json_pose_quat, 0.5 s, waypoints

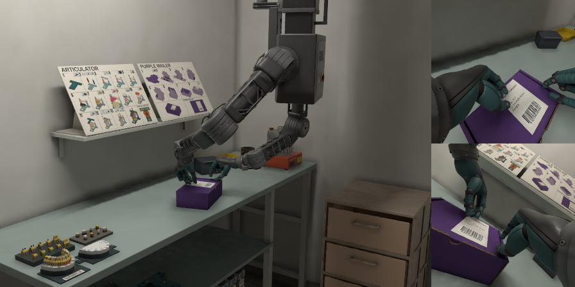R 370 -16 92, 57 -4 -82, 82 -8 57, 5, tips 15 32 124, 16 62 125, 6 43 74, -10 40 66. L 439 84 93, -34 -36 -87, -88 45 16, 15, tips 15 -31 125, 23 -63 126, 6 -60 124, -10 -40 66. Base. Camera -300 1972 671, 31 -93 -20, -95 -32 0
{"right": {"position": [0.370, -0.016, 0.092], "rotation": [0.217, 0.707, 0.641, 0.206], "gripper": 0.005, "thumb": [0.015, 0.032, 0.124], "index": [0.016, 0.062, 0.125], "middle": [0.006, 0.043, 0.074], "ring": [-0.010, 0.040, 0.066]}, "left": {"position": [0.439, 0.084, 0.093], "rotation": [0.250, 0.521, -0.814, 0.063], "gripper": 0.015, "thumb": [0.015, -0.031, 0.125], "index": [0.023, -0.063, 0.126], "middle": [0.006, -0.060, 0.124], "ring": [-0.010, -0.040, 0.066]}, "base": [0.000, 0.000, 0.000]}

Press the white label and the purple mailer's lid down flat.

{"right": {"position": [0.366, -0.015, 0.083], "rotation": [0.216, 0.707, 0.643, 0.203], "gripper": 0.028, "thumb": [0.018, 0.009, 0.127], "index": [0.016, 0.061, 0.125], "middle": [0.006, 0.043, 0.073], "ring": [-0.010, 0.041, 0.065]}, "left": {"position": [0.435, 0.075, 0.087], "rotation": [0.249, 0.510, -0.821, 0.059], "gripper": 0.018, "middle": [0.006, -0.066, 0.127], "ring": [-0.010, -0.041, 0.066]}, "base": [0.000, 0.001, 0.000]}
